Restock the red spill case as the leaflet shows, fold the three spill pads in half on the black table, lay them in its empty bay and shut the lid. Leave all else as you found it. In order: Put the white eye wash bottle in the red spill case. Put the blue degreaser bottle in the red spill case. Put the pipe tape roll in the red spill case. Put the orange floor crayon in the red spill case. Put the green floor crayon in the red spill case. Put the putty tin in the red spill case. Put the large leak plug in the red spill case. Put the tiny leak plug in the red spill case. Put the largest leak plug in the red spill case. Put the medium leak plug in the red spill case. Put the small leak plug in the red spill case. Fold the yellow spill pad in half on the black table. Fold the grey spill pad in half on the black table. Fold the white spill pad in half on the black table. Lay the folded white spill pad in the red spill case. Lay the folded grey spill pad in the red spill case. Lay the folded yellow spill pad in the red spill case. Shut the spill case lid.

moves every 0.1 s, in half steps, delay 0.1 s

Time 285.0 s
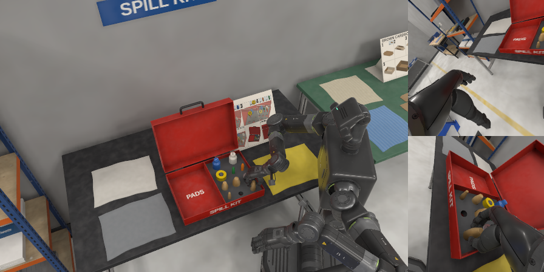C546 R543854505498600504403497526020t516528624i524562625m506564625r490543556l478541551e581816575 L544788390500600500598500481096t515512623i521394624m504394625r487393622l472396602e630758341

R498512502
R498512502e498498500
R498512502
R498512502
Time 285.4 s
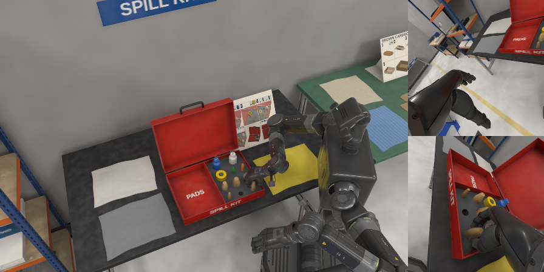C546 R543857505498600504403497526020t516528624i524562625m506564625r490543556l478541551e581816575 L544788390500600500598500481096t515512623i521394624m504394625r487393622l472396602e630759341

R498512502t499514496i498496499
R500512502
R500512502
hold
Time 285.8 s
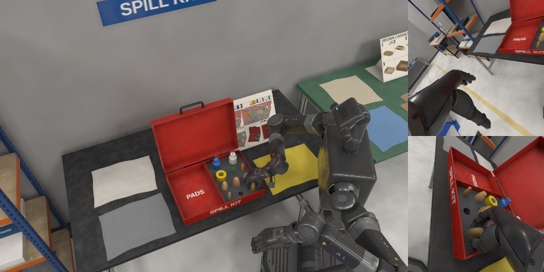C546 R543859505498600504403497526020t515528624i523562625m506564625r490543556l478541551e582817575 L544788390500600500598500481096t515512623i521394624m504394625r487393622l472396602e630759341

R500498502
R500498504
hold
hold
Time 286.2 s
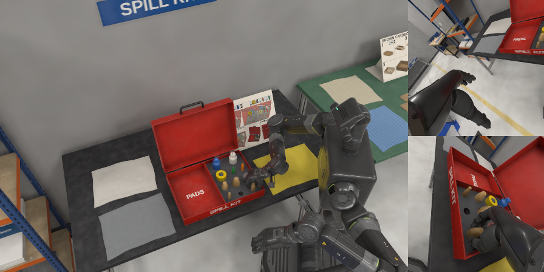C546 R543858505498600504403497526021t515528624i523563625m506565625r490543556l478541551e582817575 L544788390500600500598500481096t515512623i521394624m504394625r487393622l472396602e630759341

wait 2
Rt500509497i500497499m500494497
Rt500503500i500499500m500498500
Rt500499500i500501500m500501500
Rt500499500i500502500m500502500
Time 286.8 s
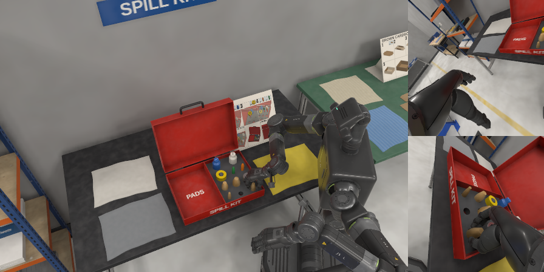C546 R543858505498600504403497526023t515527624i523563625m506565626r490543556l478541551e582817575 L544788390500600500598500481096t515512623i521394624m504394625r487393622l472396602e630759341

Rt500499500i500502500m500502500
Rt500498500i500503500m500503500
Rt500494500i500507500m500506500r500499502l500499501
Ri500507500r500497503
